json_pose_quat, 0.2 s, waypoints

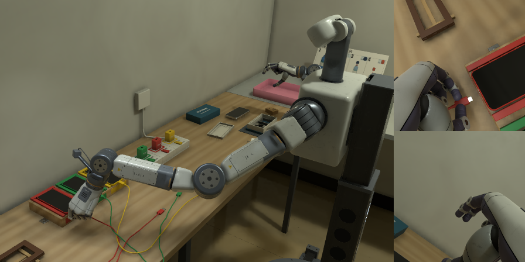R 458 -521 221, 70 11 -70, 70 10 71, 69, tips 15 5 124, 23 88 126, 6 89 125, -10 40 66, -22 40 59. L 610 645 37, 27 -33 -90, -8 -94 32, 1, tips 18 -35 106, 19 -56 108, 7 -45 63, -10 -43 56, -22 -42 51. Base. Camera -246 1421 894, 45 -78 -44, -85 -52 5
{"right": {"position": [0.458, -0.521, 0.221], "rotation": [0.250, 0.602, 0.699, 0.293], "gripper": 0.069, "thumb": [0.015, 0.005, 0.124], "index": [0.023, 0.088, 0.126], "middle": [0.006, 0.089, 0.125], "ring": [-0.010, 0.040, 0.066], "little": [-0.022, 0.040, 0.059]}, "left": {"position": [0.610, 0.645, 0.037], "rotation": [0.169, 0.975, -0.018, 0.141], "gripper": 0.001, "thumb": [0.018, -0.035, 0.106], "index": [0.019, -0.056, 0.108], "middle": [0.007, -0.045, 0.063], "ring": [-0.010, -0.043, 0.056], "little": [-0.022, -0.042, 0.051]}, "base": [0.000, 0.000, 0.000]}

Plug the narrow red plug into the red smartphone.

{"right": {"gripper": 0.068, "thumb": [0.014, 0.005, 0.124], "little": [-0.021, 0.040, 0.060]}, "left": {"position": [0.619, 0.649, 0.033], "rotation": [0.166, 0.976, 0.000, 0.140], "gripper": 0.000, "thumb": [0.019, -0.046, 0.100], "index": [0.020, -0.048, 0.104], "middle": [0.007, -0.045, 0.062], "ring": [-0.010, -0.042, 0.057], "little": [-0.021, -0.041, 0.052]}}
